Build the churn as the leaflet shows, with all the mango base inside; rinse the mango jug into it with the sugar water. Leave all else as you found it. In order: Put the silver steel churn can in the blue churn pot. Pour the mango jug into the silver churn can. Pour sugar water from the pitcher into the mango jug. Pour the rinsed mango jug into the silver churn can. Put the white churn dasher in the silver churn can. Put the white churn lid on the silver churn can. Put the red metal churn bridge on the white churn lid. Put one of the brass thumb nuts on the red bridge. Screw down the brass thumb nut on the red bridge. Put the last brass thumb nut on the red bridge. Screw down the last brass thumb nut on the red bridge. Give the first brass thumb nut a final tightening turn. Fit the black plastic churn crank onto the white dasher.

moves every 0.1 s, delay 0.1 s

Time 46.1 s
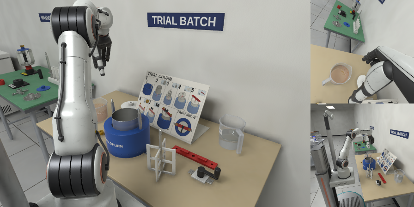C526 R427582519499600500463500593136t521486676i530647677m505647678r482647672l461646646e452515385

R549499481499510499500
R549500481499510499500
R550499481500510499500
R550499481500510499500
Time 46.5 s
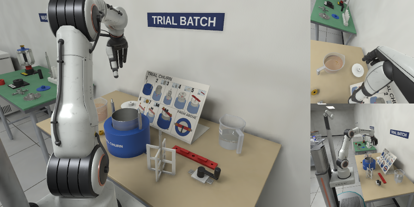C526 R449582511499600499478500598136t521486676i530647677m505647678r482647672l461646646e456510376

R550499481499511499500
R549499481499511499500
R549499481499510499500
R550499481499510499500
